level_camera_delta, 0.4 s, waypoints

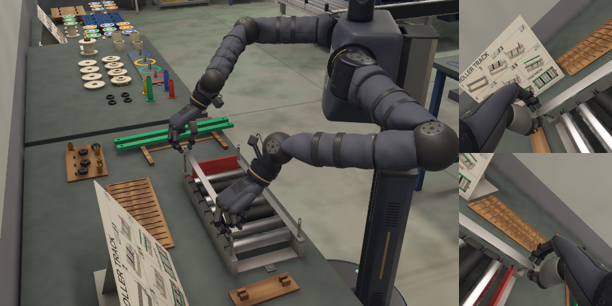R -151 691 1283, 0 100 0, -94 0 -35, 14, tips 14 31 124, 25 60 126, 6 60 125, -10 43 56, -22 42 50. L -3 690 884, 0 100 0, 94 0 35, 14, tips 14 -32 124, 23 -61 126, 6 -61 125, -10 -43 56, -22 -42 50. Base. Camera 830, -1 49 87, 100 2 0

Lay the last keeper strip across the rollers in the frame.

R497519498500500500487t500512497i498493498m500495498r500500500l501500500 L497523498500500500487t501489497i499507498m500505498r500500500l501501501 B500500500
